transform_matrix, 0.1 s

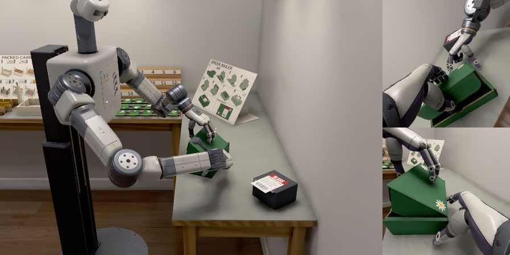R 548 -8 841, -36 44 -82, 53 82 21, 96, tips 15 -12 123, 23 106 124, 7 107 125, -10 40 67, -22 39 59. L 483 77 915, 11 -4 -99, -95 29 -12, 61, tips 15 -8 124, 21 -84 126, 3 -84 125, -13 -85 122, -28 -87 109. Base. Camera 711 -1307 1594, -18 90 -40, 98 19 0
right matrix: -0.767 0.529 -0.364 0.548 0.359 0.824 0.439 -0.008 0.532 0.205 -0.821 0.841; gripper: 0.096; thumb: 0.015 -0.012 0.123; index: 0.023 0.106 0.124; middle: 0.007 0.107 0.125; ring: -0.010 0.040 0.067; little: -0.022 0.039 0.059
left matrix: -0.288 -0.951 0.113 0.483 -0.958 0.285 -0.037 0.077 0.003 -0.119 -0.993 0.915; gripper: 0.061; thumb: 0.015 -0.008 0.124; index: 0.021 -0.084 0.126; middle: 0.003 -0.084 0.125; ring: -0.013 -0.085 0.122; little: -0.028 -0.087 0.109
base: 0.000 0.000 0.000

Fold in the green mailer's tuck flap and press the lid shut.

right matrix: -0.767 0.527 -0.365 0.548 0.358 0.825 0.438 -0.007 0.532 0.205 -0.822 0.840; index: 0.024 0.107 0.124; middle: 0.007 0.106 0.125; ring: -0.010 0.040 0.066; little: -0.021 0.039 0.060
left matrix: -0.288 -0.951 0.115 0.484 -0.958 0.285 -0.038 0.077 0.004 -0.121 -0.993 0.915; gripper: 0.045; thumb: 0.015 -0.014 0.124
